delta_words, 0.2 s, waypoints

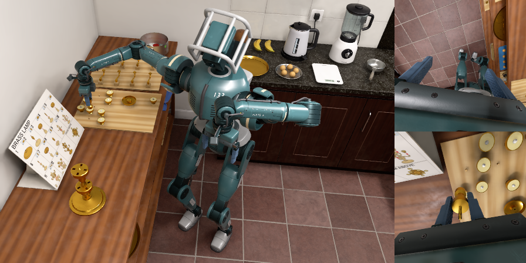R -521 1247 1538, 0 100 0, 4 0 100, 29. L 121 964 923, 0 100 0, -82 0 57, 110. Base. Camera 1407, 3 68 73, 100 -4 0

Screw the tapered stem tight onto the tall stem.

R right 13 up 28 near 63 ccw 28 close 28 L down 1 B500500500
